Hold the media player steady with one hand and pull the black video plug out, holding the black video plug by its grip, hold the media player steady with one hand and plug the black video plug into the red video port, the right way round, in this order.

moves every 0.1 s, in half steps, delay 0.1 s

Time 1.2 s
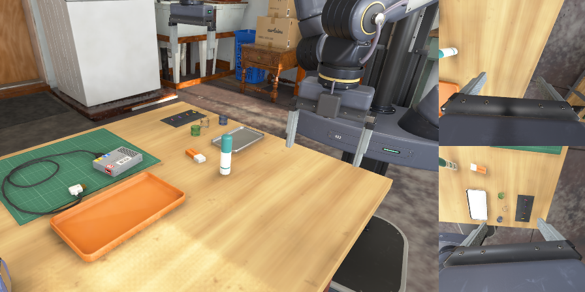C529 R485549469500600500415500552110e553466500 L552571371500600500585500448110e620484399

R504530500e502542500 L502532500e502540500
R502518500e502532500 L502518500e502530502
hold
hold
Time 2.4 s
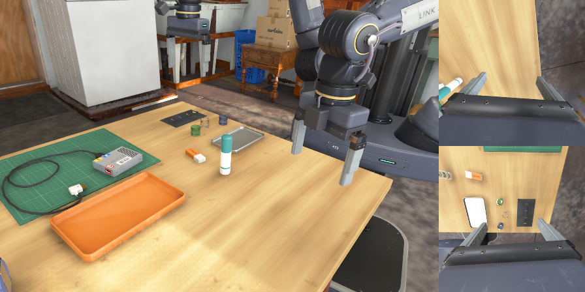C529 R481555463499600501422499562110e549474497 L552575371500600500530500405110e623491395

R473510462500524502500 L502498500500608500500
R473510460500524504500 L502500502500608500500
R473512460500524504500 L502500502500608500500
R473514460500524504500 L502500502500610500500
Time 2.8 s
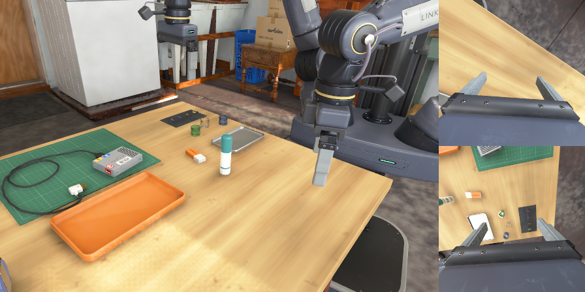C529 R475558455498600501434498575110e542477491 L552575371500600500454500411110e625493390

R471514460500526502500 L502498500500612500500
R473514460500524502500 L502498500500610500500
R473514460500524504500 L500498502500602502478
R473516460500524504500 L487494511498572504500
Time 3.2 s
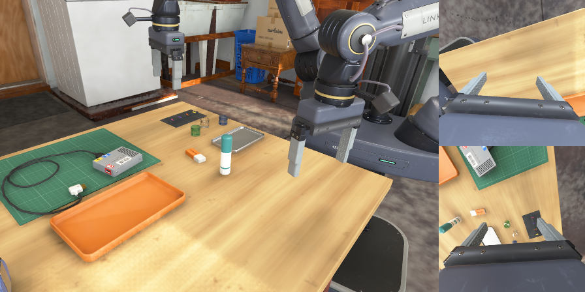C529 R469561446497600502449496586110e535480484 L552575372500600500404500471110e627496385

R473516460500524502500 L468488520493536510500
R475516462500524502500 L445482532489524515500
R475516462500524504500 L433478539487526519500
R475518464500524504500 L426476545485528519500
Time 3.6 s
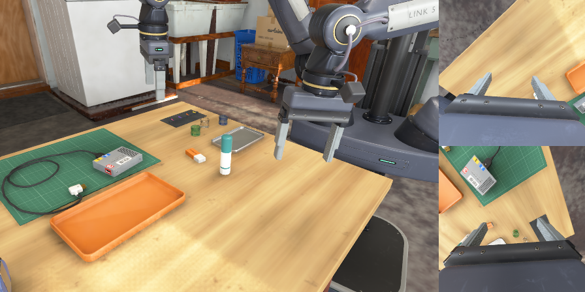C529 R462565438496600503465496593110e529485477 L542572377490599494401490495088e624496388

R475520462500524504500 L422474546483528519500
R477518464500524504500 L425476542481526519500
R477518464500524504500 L424478544481526519500
R477520464500524504500 L424480544479528518500
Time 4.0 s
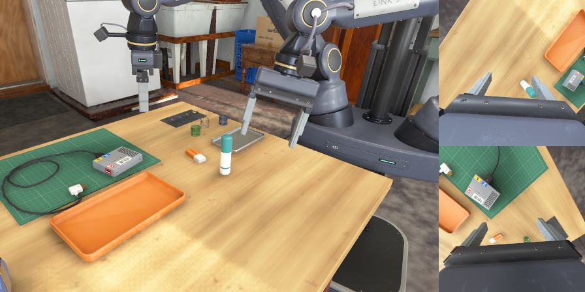C529 R457569430494600504482495598110e524491469 L525567387475596484404478517088e617496395

R476520466500524504500 L427482543479528516500
R478520468498524504500 L429486541477526514500
R480522468498524504500 L429490543477526516500
R480522472500524504500 L433494541477524516500
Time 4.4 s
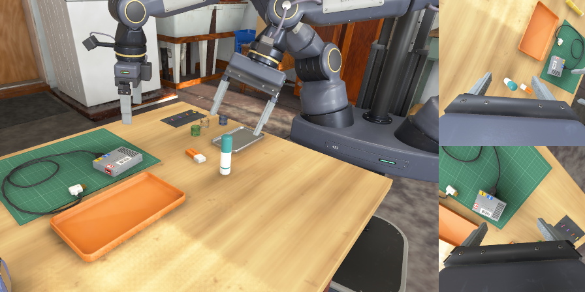C529 R451574423493600505500495600110e520498462 L509565396461589476413472540088e609498403

R482522471500524504500 L433496539475524514500
R482522473498524504500 L435504537473524514500
R482524475498524504500 L439510535471524514500
R484524477500524504500 L443516534471522512500
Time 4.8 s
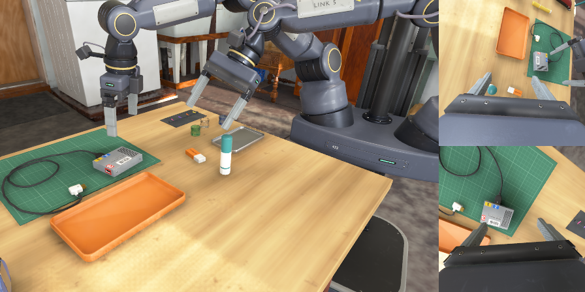C529 R447579417491599505518496598110e517506455 L495566404448579468424474559088e602502412

R486524477500524504500 L447522532471522512500
R488524479498524504500 L452532528471522512500
R489524483498524504500 L456538527469520512500
R491524485498524504500 L462548523467518512500
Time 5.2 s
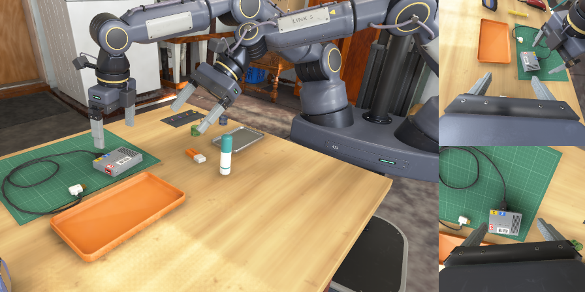C529 R443586412490599507538498593110e515513450 L483574411435565460438485577088e595509421

R491524487498524504500 L466554522469518510500
R493522489500520504500 L477556514473514508500e475544536
R497518492500516504500 L483548509477512508500
R500510496498512504500 L491536507484508505500
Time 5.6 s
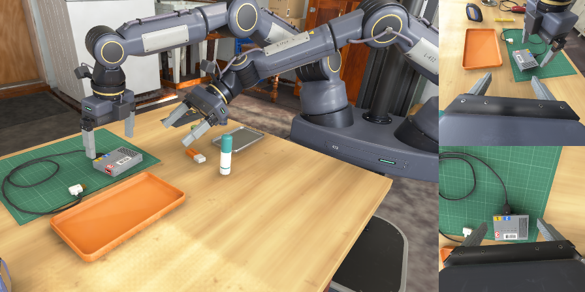C529 R442590410489599507549499587110e514519447 L478584413428554456446495584088e590517430

R502504498498508502500 L496524506490504503500
R502500500 L500508502494502502500
R502500500 L502502498
hold
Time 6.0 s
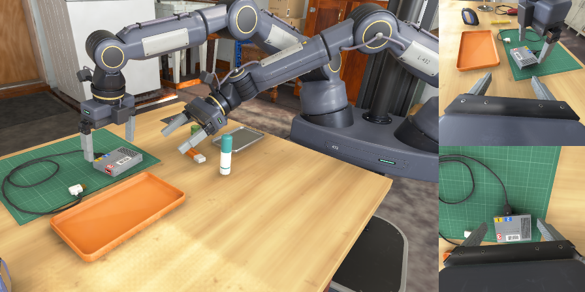C529 R442591410488599507552500585110e514519447 L477587414427551455448500585088e589520432

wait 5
L504498502
R504496502 L506498502
R506494502
L504496500
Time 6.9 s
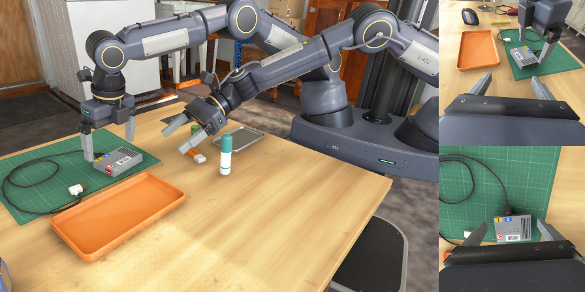C529 R442591410488599507552500585110e514518447 L477588414427551455448499585088e589519432

hold
hold
R502506500 L502498500
R504516500
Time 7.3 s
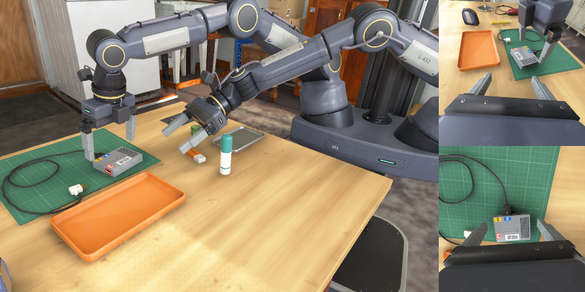C529 R442591410488599507552500585110e514518447 L477587414427551455448499585088e589519432

R504522500 L502500500498500502500
R502522500500500502500 L502500500
R502518502 L502502502
R504514502
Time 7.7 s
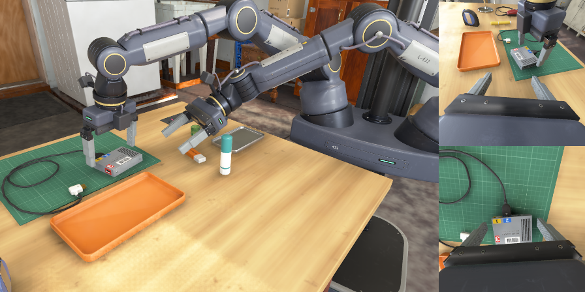C529 R442596410488599507552500585110e514519447 L477588414426550455448500585088e589520433

R502508500
R502504500
hold
R504500502500500500460
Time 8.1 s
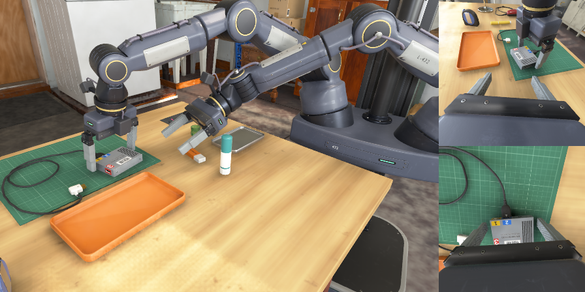C529 R442598410488599507552500585110e514520447 L477588414426550455448500585088e589520433

R504498500500500500460
R502498500500500500460
hold
hold
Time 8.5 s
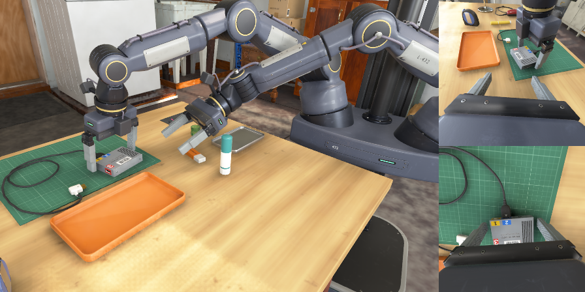C529 R442598410488599507552500585105e514520447 L477588414426550455448500585088e589520433

R504496500500500500460
R502496500500500502490
R502496500500500502490 L502498500
R502496502500500500490
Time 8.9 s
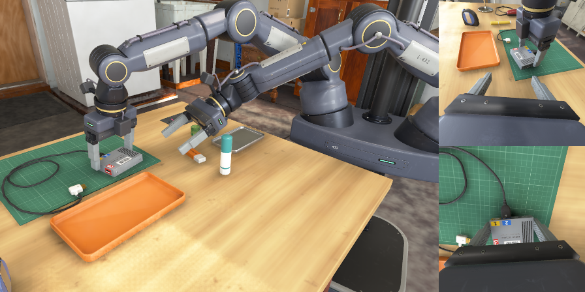C529 R442598410487599507552501585090e514520446 L477588414426550455448500585088e589520433

hold
hold
R504496500
hold
hold
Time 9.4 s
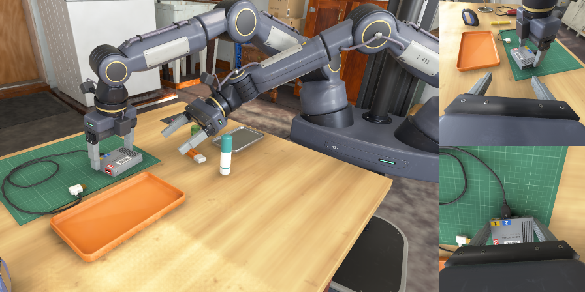C529 R442598410488599507552500585090e514520447 L477588414426550455448500585088e589520433

hold
R504494500500506500500
R508490501500512500500
R516486503500520500500
R526484506500526500500
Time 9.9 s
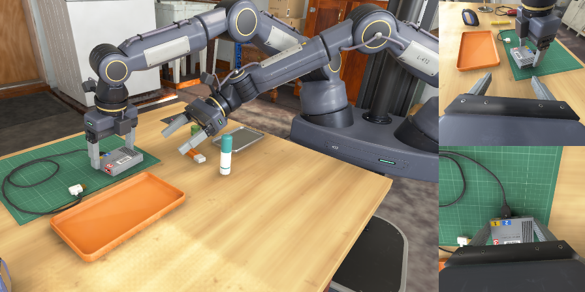C529 R443597410489599508559500581090e514519446 L477588414426550455448500585088e589520433

R536486507500530500500e512470505
R542492507500530500500
R544500507500530500500
R540504507500530500500
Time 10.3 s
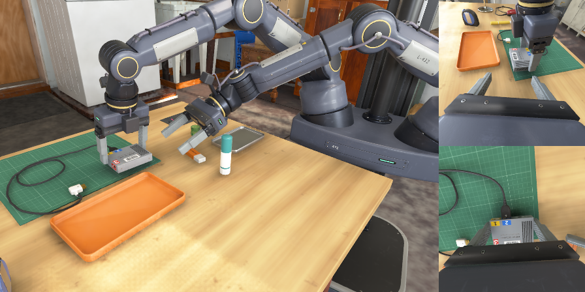C529 R451596411491599510575500566090e518511447 L477588414426550455448500585088e589520433

R528506506500526500500
R518508503500520500500
R510508503500514500500
R506506500500508500520
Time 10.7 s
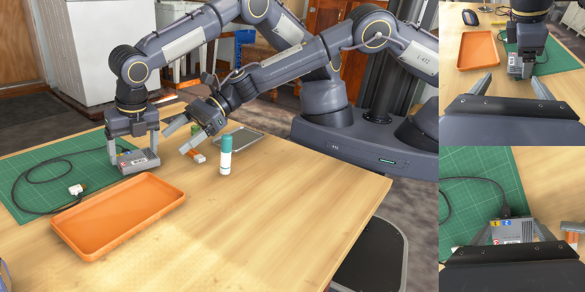C529 R455598412492599512585500553090e520510446 L477588414426550455448500585088e589520433

hold
hold
hold
R500498504
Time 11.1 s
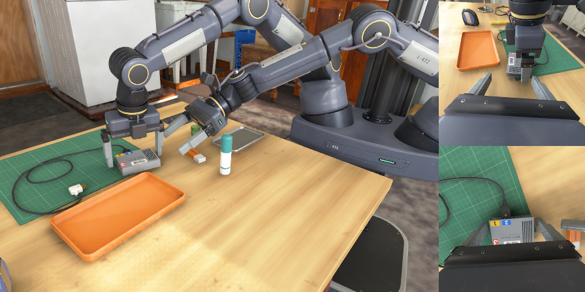C529 R455599412493599512585500552110e519510446 L477588414426550455448500585088e589520433

R491498517
R480496529
R474496526
R477496516
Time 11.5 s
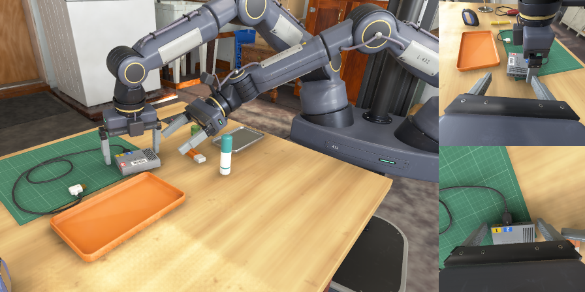C529 R451599416492599512585500552110e518511448 L477588414426550455448500585088e589520433

R485498507
R496498502500500500500
hold
hold
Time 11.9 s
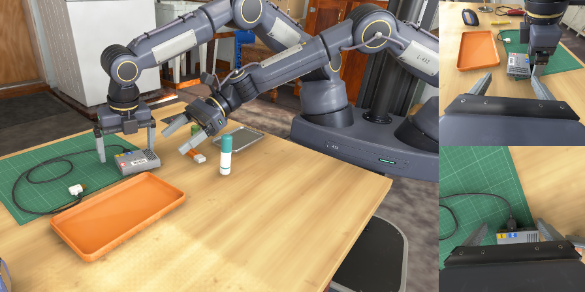C529 R449599417493599512585500552110e516513448 L477588414426550455448500585088e589520433

R502498500500500500460
R502498500500500500460
R502498502500500500460
hold
R502496500500500500460
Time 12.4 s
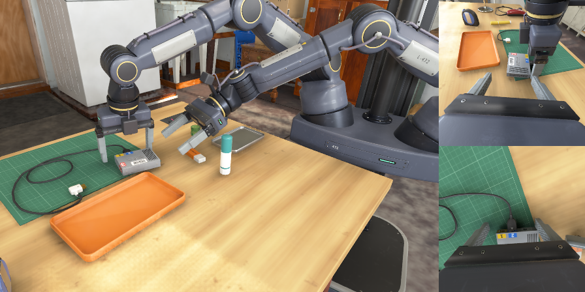C529 R449599417493599512585500552087e516513448 L477588414426550455448500585088e589520433

R502496500500500500460
R502498500500500500460
R502498502500500500461
hold
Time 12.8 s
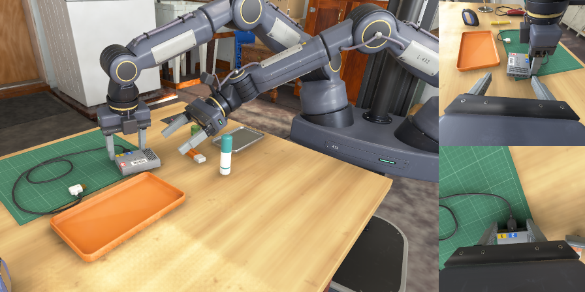C529 R449599417493599512585499552050e516513448 L477588414426550455448500585088e589520433

hold
hold
hold
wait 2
L486504503
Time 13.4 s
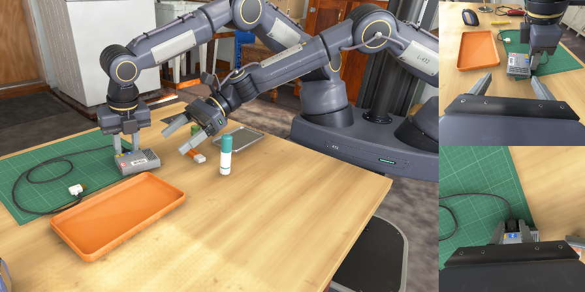C529 R449599417493599512585499552031e516513448 L477588414426550455448500585088e589520433

R502498500500500502500 L465512505
R502498500 L456524501
L458528495
L467528491
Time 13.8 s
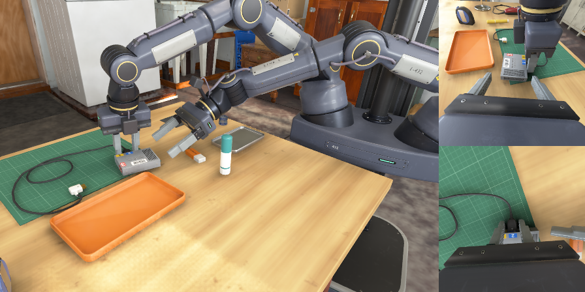C529 R449599417492599512585500552031e516513448 L469593414427550455447500585088e585534432

L477522490
R502496502500502502500 L485514491
L492508495
L500502498
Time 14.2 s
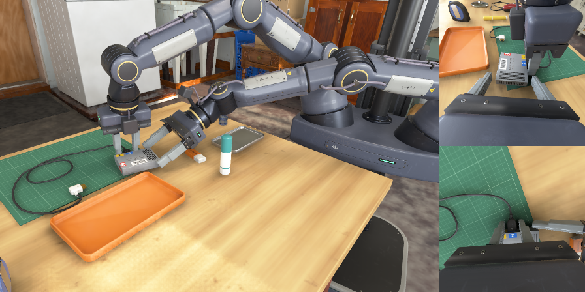C529 R449599417492599512586501551031e517512448 L464597412426550455447500585088e583545432

hold
hold
R504498500500500500469 L502496500498500500460
L502496500498500500460
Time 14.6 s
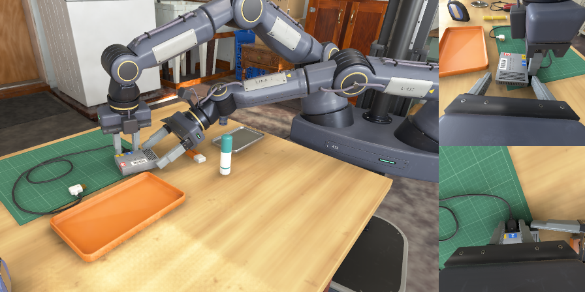C529 R449599417492599512586501551031e517512448 L464597412426550454448500585088e583546433

L504498500500500500460
L504498500500500502460
L504498500500500502460
R502498500 L504498500500500500490
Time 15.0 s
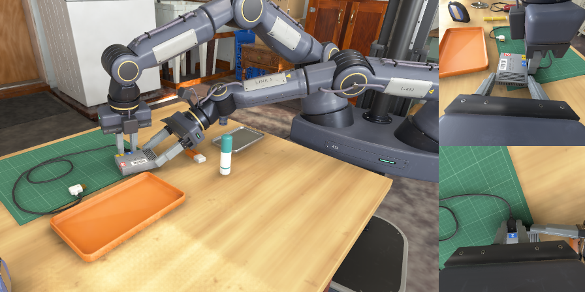C529 R449599417492599512586501551019e517512448 L464597412426550454448500585070e583545433

L504498500500500500490
L504498500500500500490
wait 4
L506512500500500498500
R502498502 L508524501
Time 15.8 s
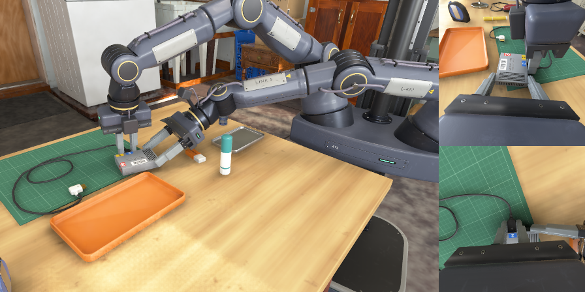C529 R449599417492599512586501552019e517512448 L464597412426550454447500585070e583546433

R498498506 L508528497500500496500
R495498512 L510528495500498494500
R491498517502500500500 L513528489
R488498525 L515528487501496492500
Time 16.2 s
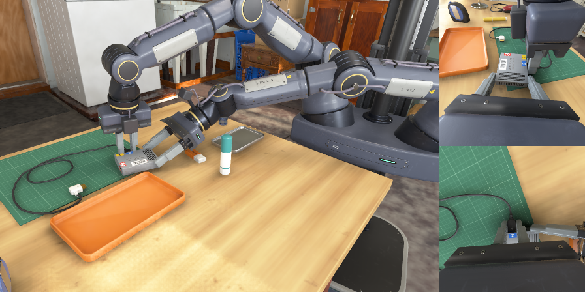C529 R449598417492599511586501552019e516513448 L464597412425549455448500585070e583546432

R486498531506502502500
R483498535 L515528489
R481498533506500502500 L512526495500494494500
R488498521500498500500 L508522499
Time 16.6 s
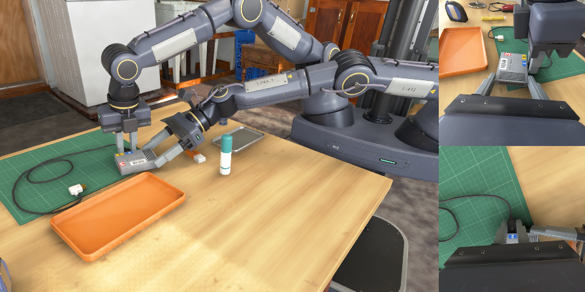C529 R447598421491599513586501551019e515513450 L464598412425550456448499586070e583546432

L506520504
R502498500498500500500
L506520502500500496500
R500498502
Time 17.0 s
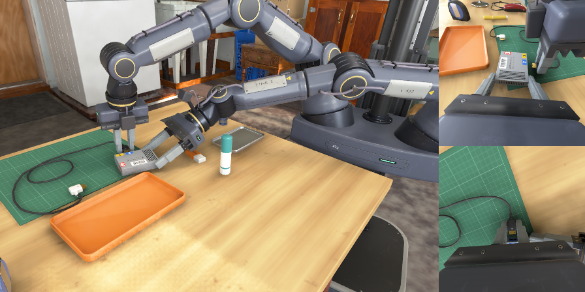C529 R446599422492599512585501552019e515513451 L464598412426550454447500585070e583547433

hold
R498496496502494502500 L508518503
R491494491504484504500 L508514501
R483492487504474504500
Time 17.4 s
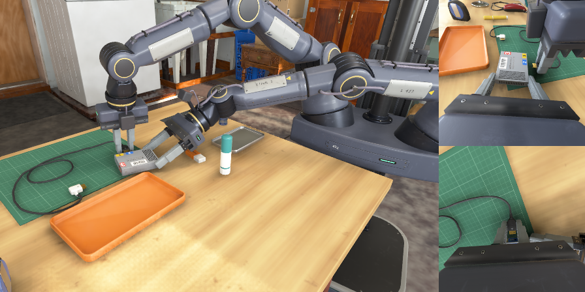C529 R445598421491599512584501554019e515513450 L464598412426550454447500585070e583547433

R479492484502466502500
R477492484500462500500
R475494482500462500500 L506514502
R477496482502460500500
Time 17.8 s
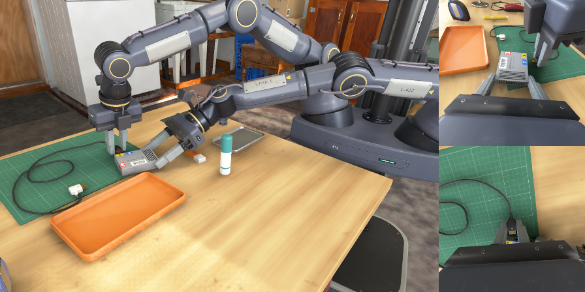C529 R440597418487599510568501574020e513518450 L464598412426550454447500585070e583547433

R477496482502460500500
R479496480500462500500
R484496475500462500500 L508514501
R492498471502462500500
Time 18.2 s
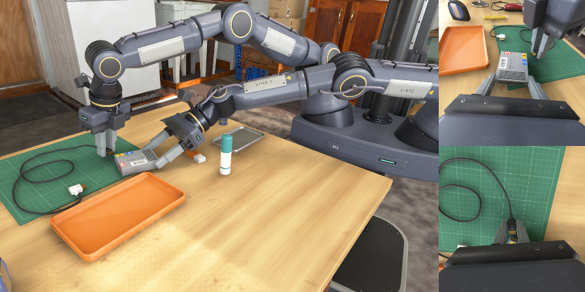C529 R436597414485599507544500590019e511524448 L464598412426550454447500585070e583547433

R498498472502460500500
R506498472500460500500
R512498473500462500500
R516498473502462500500
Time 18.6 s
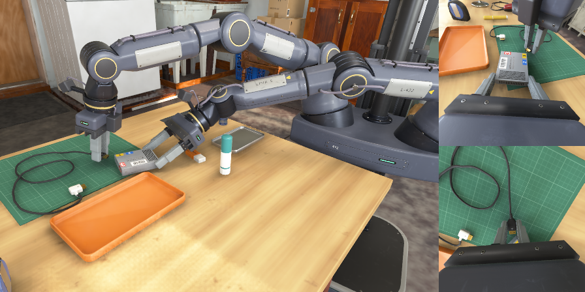C529 R435597408484599504517499599019e511526447 L464598412426550454447500585070e583547433

R516500473502460500500
R518500473500460500500
R518500475500462500500
R518500475502462500500
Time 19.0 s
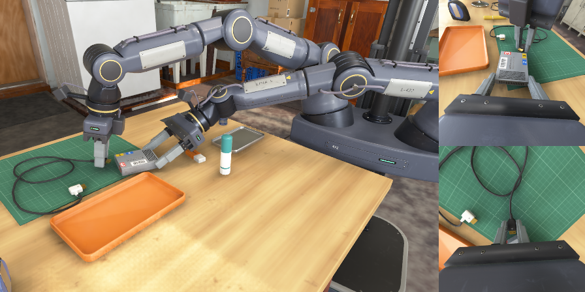C529 R438597402483599500488498599019e512525446 L464598412426550454447500585070e583547433

R520502475502462500500
R520502477500464500500
R518500479500468500500
R513500483500474500500
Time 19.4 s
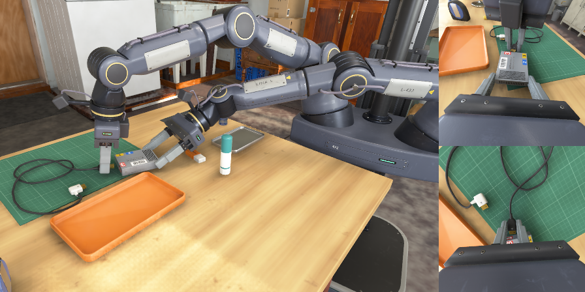C529 R442598397484599496460497592019e513523446 L464598412426550454447500585070e583547433

R511500487500480500500
R509500493500488500500
R506498496500494500500
R504498498500496500500
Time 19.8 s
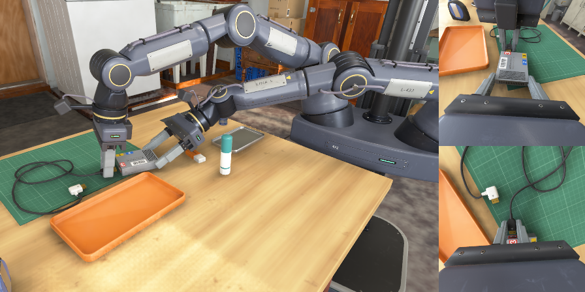C529 R443598394484599494451497587019e513523445 L464598412426550454447500585070e583547433

hold
hold
hold
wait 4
R506498504502500498500
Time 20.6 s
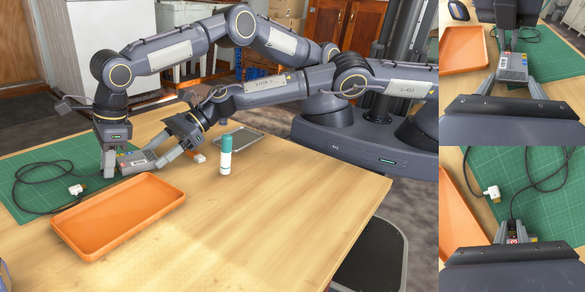C529 R444598394485599494450497586019e513523445 L464598412426550454447500585070e583547433

R509500509
R510500507
R508498505
R508498503
